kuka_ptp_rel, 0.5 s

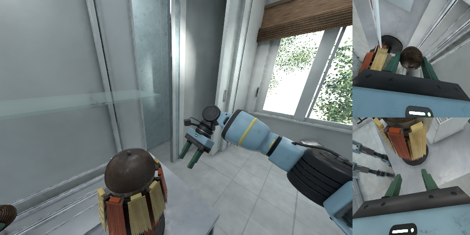R joints 117 22 -75 61 117 -92 -72, 590 -75 277, -25 54 -81, 91 42 0, 53. L joints 120 94 -78 121 104 -77 -14, 421 409 279, 34 -30 -89, 67 74 0, 53. Torso joints 395. Base. Camera 211 -7 600, 94 -7 -34, -7 -100 0

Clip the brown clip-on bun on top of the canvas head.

R: PTP_REL {A1 0.01, A2 0.08, A3 -0.33, A4 0.09, A5 0.22, A6 0.22, A7 -0.08}
L: PTP_REL {A1 9.35, A2 -18.71, A3 2.72, A4 -2.17, A5 1.14, A6 -10.41, A7 16.60}
L: GRIP(43.8)
SET_torso({t1 0.8})
